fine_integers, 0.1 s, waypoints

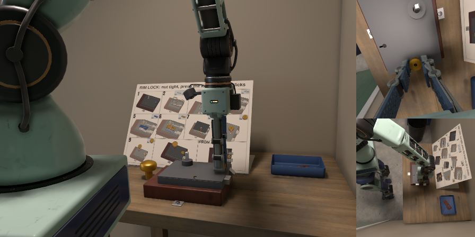R 387 -240 82, 0 0 -100, 98 -20 0, 25. Base. Camera -299 -247 304, 97 15 -16, 15 -99 -5
38708,-23974,8182,24287,19909,-64,2480,0,0,0

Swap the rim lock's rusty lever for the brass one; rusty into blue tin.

38734,-23945,8126,28188,13865,-66,1402,19,-53,4
